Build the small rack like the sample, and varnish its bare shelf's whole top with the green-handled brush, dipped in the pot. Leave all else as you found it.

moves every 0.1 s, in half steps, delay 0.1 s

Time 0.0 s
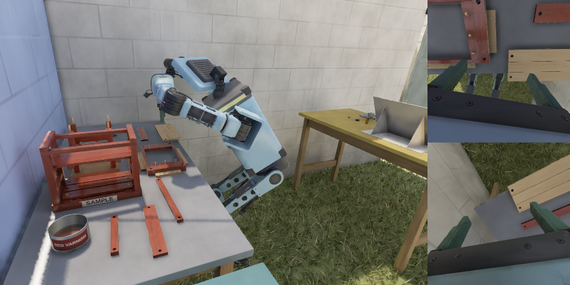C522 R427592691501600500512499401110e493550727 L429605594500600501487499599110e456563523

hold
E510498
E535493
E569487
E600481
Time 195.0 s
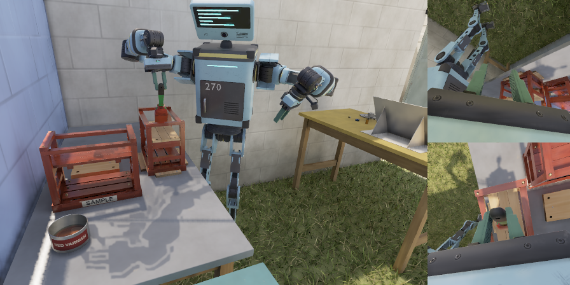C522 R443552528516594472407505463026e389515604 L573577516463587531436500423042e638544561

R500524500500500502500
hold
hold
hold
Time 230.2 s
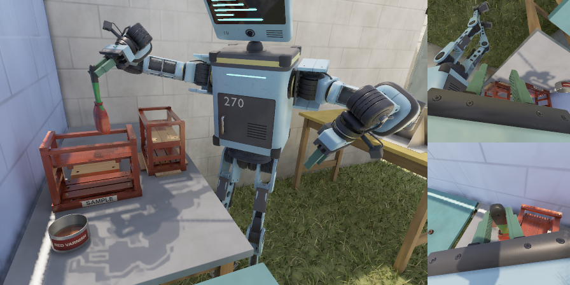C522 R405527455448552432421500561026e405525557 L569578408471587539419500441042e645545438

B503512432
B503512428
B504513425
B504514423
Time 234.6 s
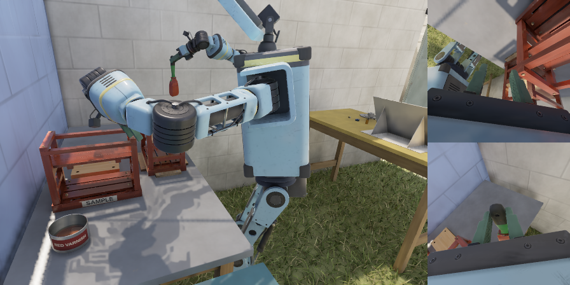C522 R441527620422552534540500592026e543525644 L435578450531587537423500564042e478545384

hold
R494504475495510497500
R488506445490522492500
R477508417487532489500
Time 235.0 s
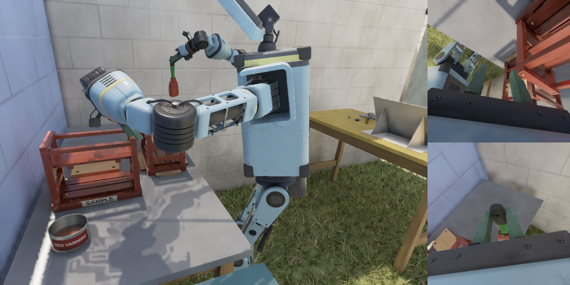C522 R440528617425555537545502589026e541524643 L435578450531588537423500564042e478545384

R473512402482538486500
R473514393480540484500
R475514391480540484500e397456400
R477514390482540486500e417440393
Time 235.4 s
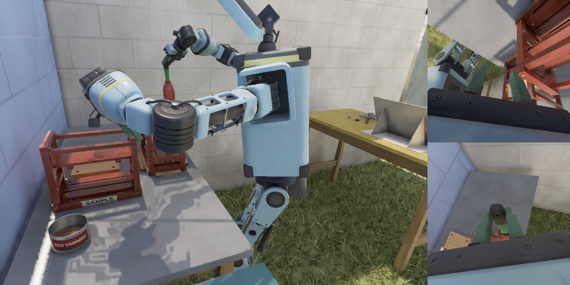C522 R435530596443567547568506573026e517518628 L434578450531588537423500564042e478545384

R477512390482542486500e432434383
R477516392482540486500e442442376
R479520400482536486500e456454381
R484534428487526491500e474470412
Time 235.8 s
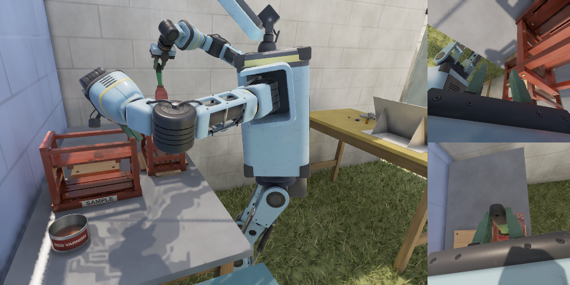C522 R430533573467579552588505547026e501505603 L435578450531588537423500564042e478545384

R492556459493516496500e484490452
R496566484e488510486
R499570496e491524506
R500558500
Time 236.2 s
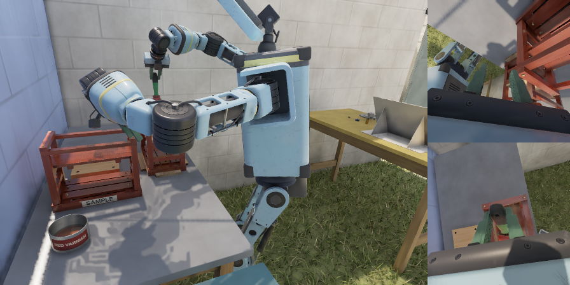C522 R428545565475582552593504537026e497502591 L435578450531587537423500564042e478545384

R500548500
R500528500500500498500
hold
hold
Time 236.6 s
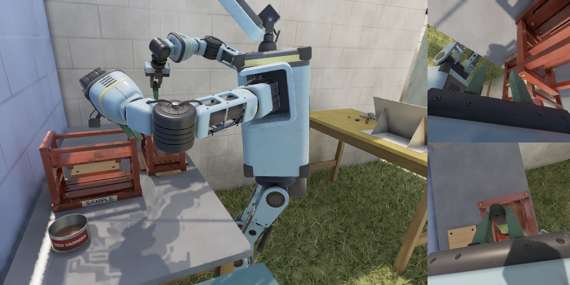C522 R428554565476582551593504537026e495507592 L435578450531587537423500564042e478545384

hold
hold
R500504500
R499508502500500502500
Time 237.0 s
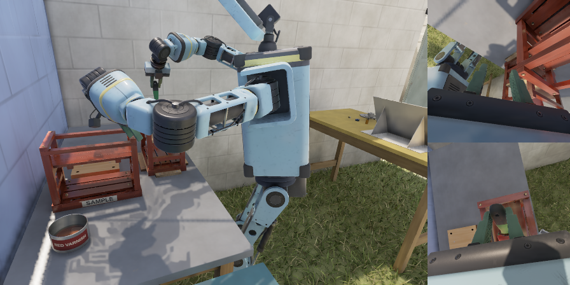C522 R428554565476582551593504537026e495507592 L435578450531587537423500564042e478545384

R499508502502500501500
R499506502
R498506500
R500506500
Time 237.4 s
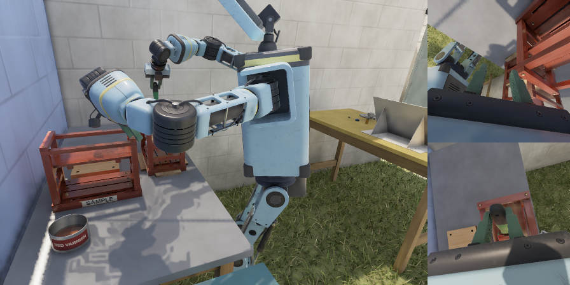C522 R428556566475582552593504537026e495508592 L435578450531587537423500564042e478545384

R500506500
R500506500
R500506500
R502506500
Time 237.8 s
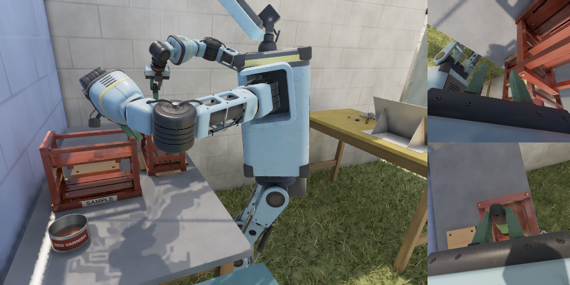C522 R428557566475582552593504537026e495508593 L435578450531587537423500564042e478545384

R501506498
R500506498
R500506500
R500500500
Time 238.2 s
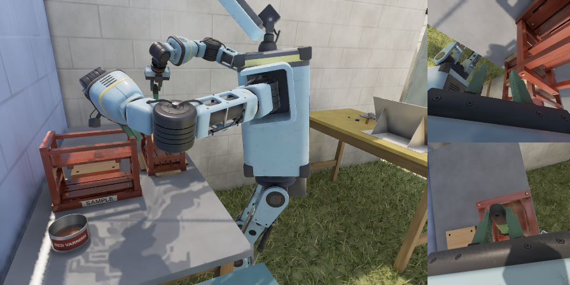C522 R428558566475582552593504537026e495509593 L435578450531588537423500564042e478545384

hold
hold
hold
hold
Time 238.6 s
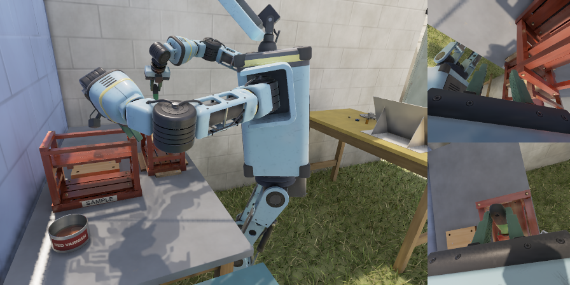C522 R428558566475582552593504537026e495509593 L435578450531587537423500564042e478545384

hold
R518498506500500506500
R534498512500502510500
R538498513502502510500
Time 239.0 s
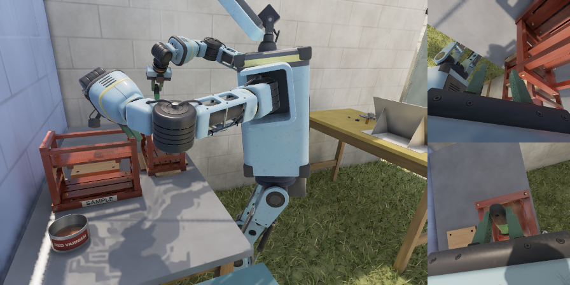C522 R430558567473581552593507537026e496508594 L434578450531587537423500564042e478545384

R534498506501500506500
R529500501502500501500
R520500499
R512500499502500500500
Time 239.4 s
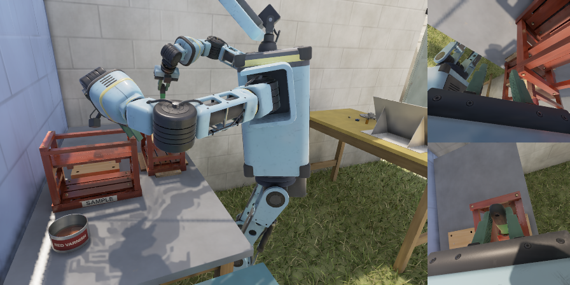C522 R437557568469579553592511537026e499507600 L435578450531587537423500564042e478545384

R501502498501500498500
R476504485505500488500
R451504469509500479500
R440504457511500479500
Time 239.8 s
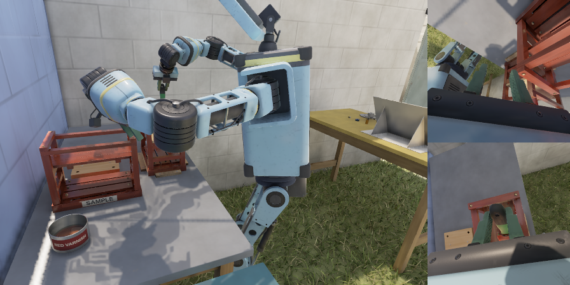C522 R435557566475579555593504537026e498507598 L435578450531588537423500564042e478545384

R443504454512500481500
R459504461507498488500
R473502468505498495500
R484502477
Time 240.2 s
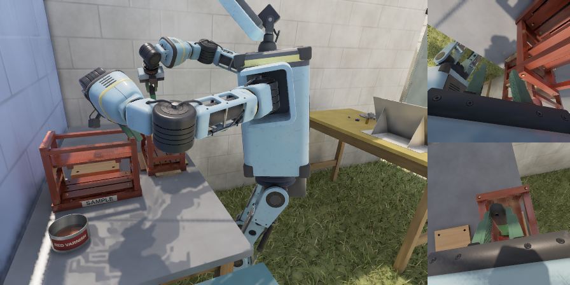C522 R425557557485578560592490537026e490511578 L435578450531587537423500564042e478545384

R490502484
R493502489
R500502494501500504500e501492498
R521502503497500513500e514468532
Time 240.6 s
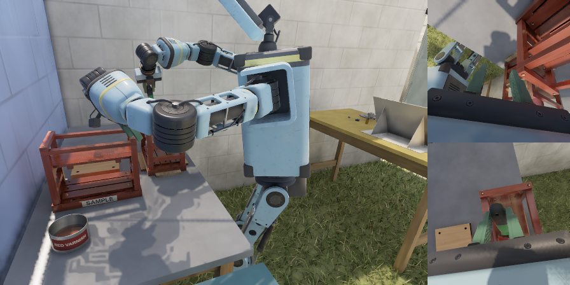C522 R423557554485578561592489537026e489513572 L435578450531587537423500564042e478545384

R546504511493500520500e527454565
R562502517493500522500e532458579
R565500519493500520500e531470575
R555498513494502516500e527478557
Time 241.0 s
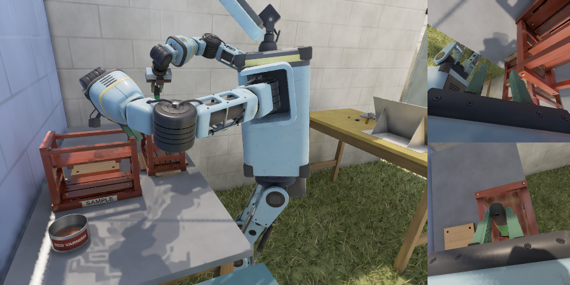C522 R433558556473577557593505537026e494505583 L435578450531587537423500564042e478545384

R541496506498502509500
R525498502
R515498500
R508498500500500500500
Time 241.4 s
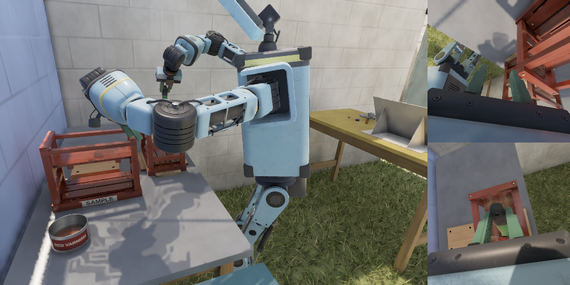C522 R441558558469576556592510537026e498501592 L435578450531587537423500564042e478545384

R504500499
R484500487504500493500
R458502471508500482500
R443504461511500477500
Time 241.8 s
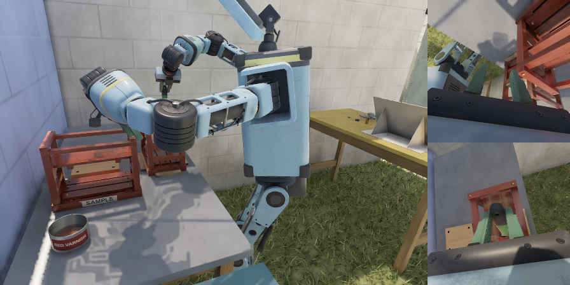C522 R441557557471576557593508537026e497502590 L435578450531588537423500564042e478545384

R442502457511498479500
R455502462509498485500
R469502468505500495500
R480504476502500500500
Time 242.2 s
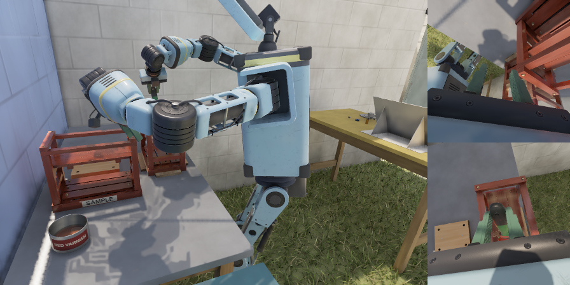C522 R429557548483576563592490537026e490508571 L435578450531588537423500564042e478545384

R487502483
R495502489
R500504494
R517504502498500509500e508482523
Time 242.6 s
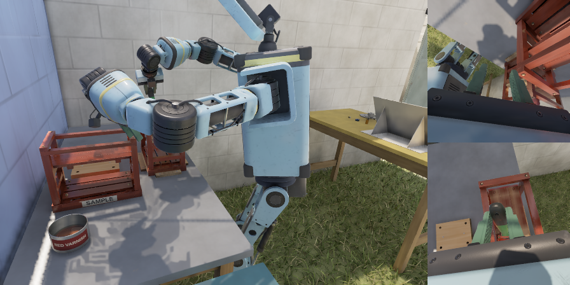C522 R427557544483576563592489537026e489510565 L435578450531588537423500564042e478545384

R541504508494500518500e519454553
R560502516493500522500e529442567
R568500518493500522500e529454567
R559496514494500518500e525468551
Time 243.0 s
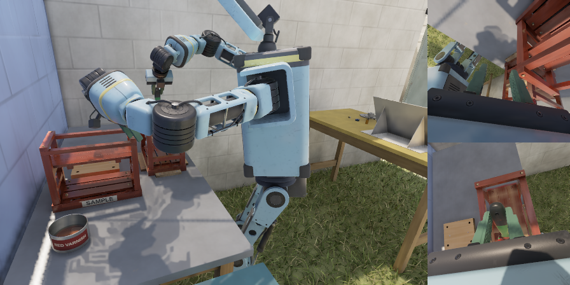C522 R434558546475575561593501537026e493502574 L435578450532587537423500564042e478545384

R545498507496500509500e518480532
R530500503499502504500
R516500500
R510500498
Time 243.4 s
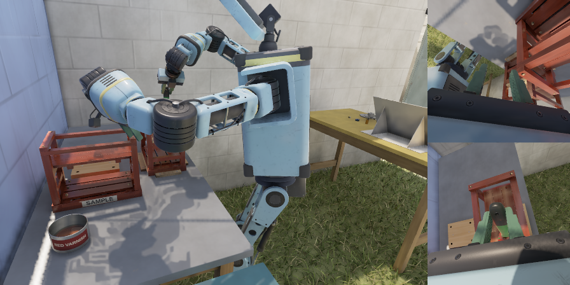C522 R445558548468574559592511537026e497497582 L435578450531587537423500564042e478544384

hold
R489500490502500493500
R465502474508500484500
R447504460511500477500
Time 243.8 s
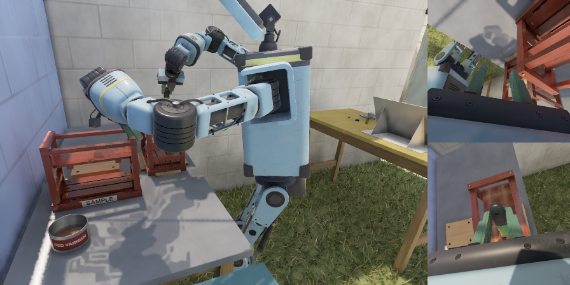C522 R444557547471574560593507536026e497497580 L435578450531588537423500564042e478544384

R443502454509498477500
R452502458506498484500
R468502465506500492500
R480502470
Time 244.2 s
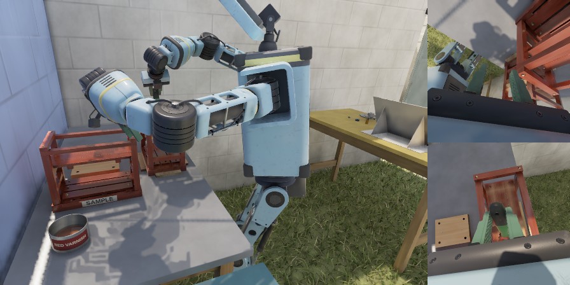C522 R433557537482574565593490537026e491505563 L435578450531588537423500564042e478544384

R490502476e492522477
R494502485e492520492
R498502492e493514496
R512502499500498506500e502490516
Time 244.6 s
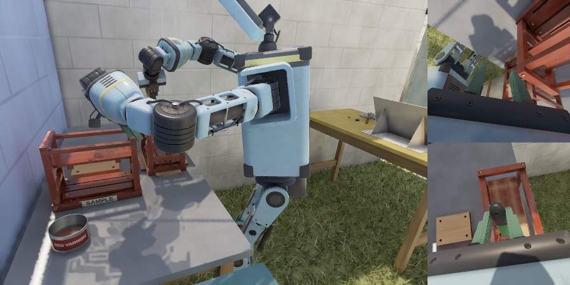C522 R431557533483573566593489536026e490510556 L435578450531587537423500564042e478545384

R536502512496498516500e512458547
R556502519493500522500e522440563
R564500523493500522500e529436557
R559498522494500518500e531442542
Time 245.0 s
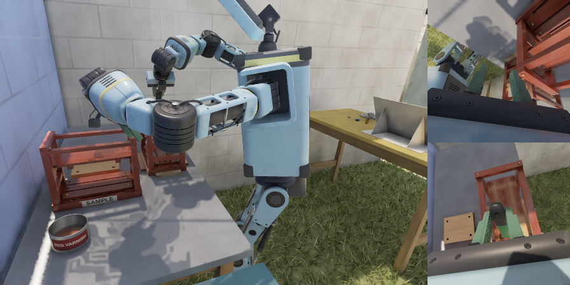C522 R440558535472573563593503537026e492502564 L435578450531587537423500564042e478545384

R546498517497502511500e525458527
R531498509499502504500
R518500506
R509498502
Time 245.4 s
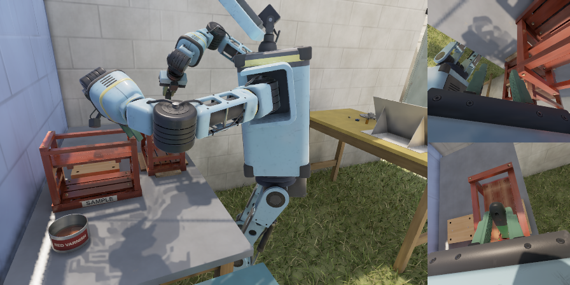C522 R449558539467571562592510537026e497494571 L435578450531587537423500564042e478545384

R504500501500500500500
R496498501502500500500
R482492502504500493500
R470486503505500488500
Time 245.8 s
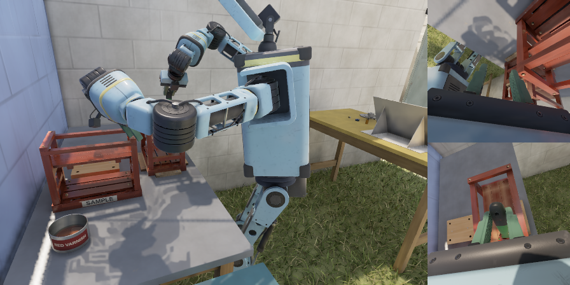C522 R449557539468571563593509537026e498493571 L435578450531588537423500564042e478545384

R467482506503500489500
R468472514504500491500
R469454526
R471438534
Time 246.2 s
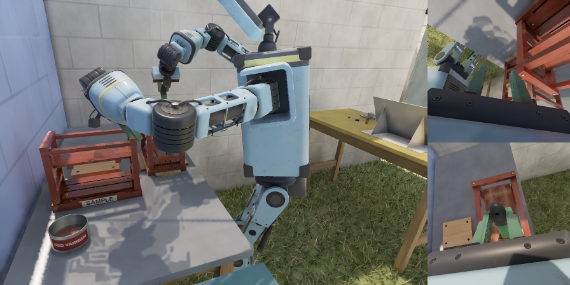C522 R442552541474571565593500537026e496495569 L435578450531587537423500564042e478545384

R470430538e517476516
R472436536e515478511
R478450528e512484507
R486468518
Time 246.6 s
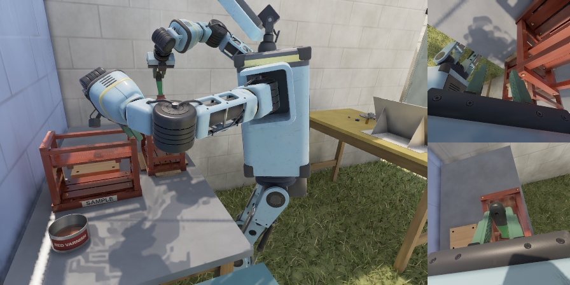C522 R436538549474572565593500537026e499491571 L435578450531587537423500564042e478545384

R494486508
R499500502
hold
hold
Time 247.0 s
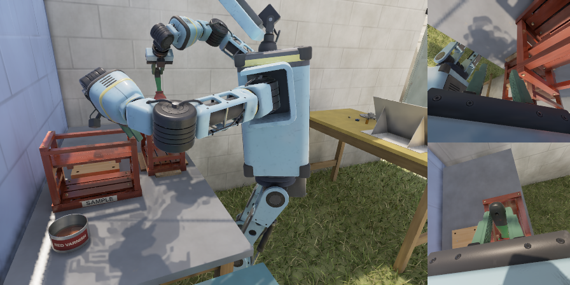C522 R434535551474571565593501537026e500490572 L435578450531587537423500564042e478545384

R501512514497500503500
R501526531496498507500
R500540539496498507500
R499546537496500507500
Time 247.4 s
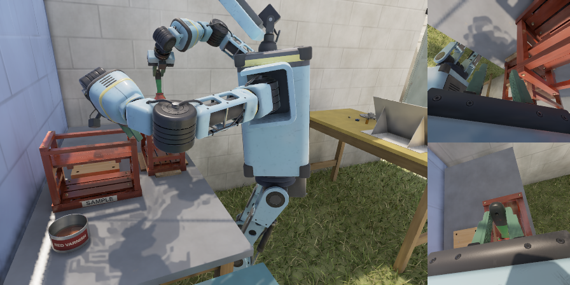C522 R435538554472572564593504537026e501490577 L435578450531587537423500564042e478545384

R498554525497500505500
R500554515499500502500e494516516
R498544507
R499532504
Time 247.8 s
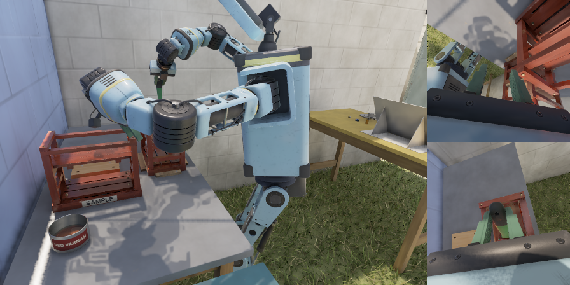C522 R434550560469572562592508537026e500493583 L435578450531587537423500564042e478545384

R500520502
hold
hold
hold
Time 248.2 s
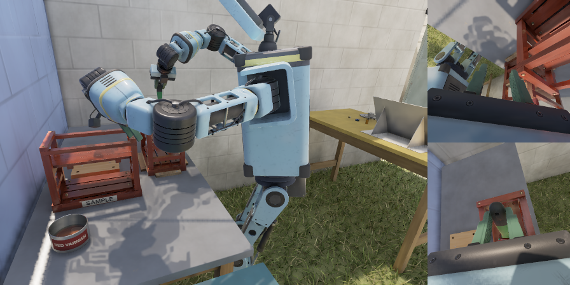C522 R434554561469572562592508537026e499495584 L435578450531587537423500564042e478545384

R500502498
R500506498498500500500
R500508498
R500506500
